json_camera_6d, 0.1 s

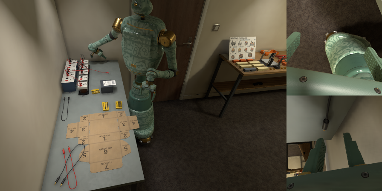R -466 -464 2048, 51 33 79, -59 -54 60, 32. L 30 7 1432, -16 85 49, -84 -38 38, 110. Base. Camera 1036, 6 -77 -64
{"right": {"position": [-0.466, -0.464, 2.048], "rotation": [-0.626, 0.776, 0.080, -0.589, -0.537, 0.604], "gripper": 0.032}, "left": {"position": [0.030, 0.007, 1.432], "rotation": [-0.509, 0.356, -0.784, -0.845, -0.381, 0.376], "gripper": 0.110}, "base": [0.000, 0.000, 0.000]}

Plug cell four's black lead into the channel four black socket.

{"right": {"position": [-0.462, -0.460, 2.056], "rotation": [-0.603, 0.792, 0.101, -0.595, -0.530, 0.604], "gripper": 0.032}, "left": {"position": [0.030, 0.007, 1.432], "rotation": [-0.509, 0.357, -0.783, -0.845, -0.382, 0.375], "gripper": 0.110}, "base": [0.000, 0.000, 0.000]}
